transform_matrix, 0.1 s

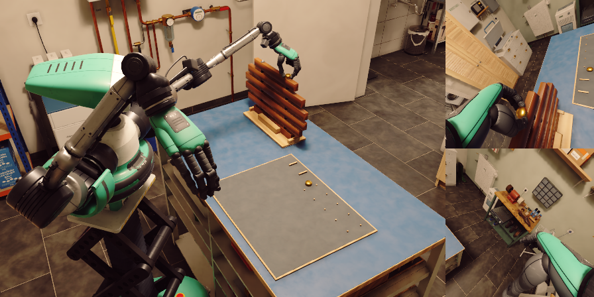R 431 -321 594, 0 0 -100, 88 -48 0, 96, tips 15 -12 123, 21 106 124, 4 106 125, -13 107 122, -28 104 102. L 444 703 318, 0 1 -100, -100 -6 0, 19, tips 15 -30 124, 23 -65 125, 6 -65 125, -10 -43 56, -22 -42 51. Base. Camera 692 -888 1096, -27 77 -58, 95 30 -5
right matrix: 0.480 0.877 -0.002 0.431 0.877 -0.480 0.003 -0.321 0.001 -0.003 -1.000 0.594; gripper: 0.096; thumb: 0.015 -0.012 0.123; index: 0.021 0.106 0.124; middle: 0.004 0.106 0.125; ring: -0.013 0.107 0.122; little: -0.028 0.104 0.102
left matrix: 0.059 -0.998 0.004 0.444 -0.998 -0.059 0.013 0.703 -0.013 -0.004 -1.000 0.318; gripper: 0.019; thumb: 0.015 -0.030 0.124; index: 0.023 -0.065 0.125; middle: 0.006 -0.065 0.125; ring: -0.010 -0.043 0.056; little: -0.022 -0.042 0.051
base: 0.000 0.000 0.000

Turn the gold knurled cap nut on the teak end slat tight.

right matrix: 0.480 0.877 -0.002 0.431 0.877 -0.480 0.003 -0.321 0.002 -0.003 -1.000 0.594
left matrix: 0.067 -0.998 0.003 0.444 -0.998 -0.067 0.013 0.703 -0.013 -0.004 -1.000 0.318; gripper: 0.005; thumb: 0.015 -0.032 0.124; index: 0.023 -0.063 0.125; middle: 0.006 -0.064 0.124; little: -0.021 -0.041 0.052
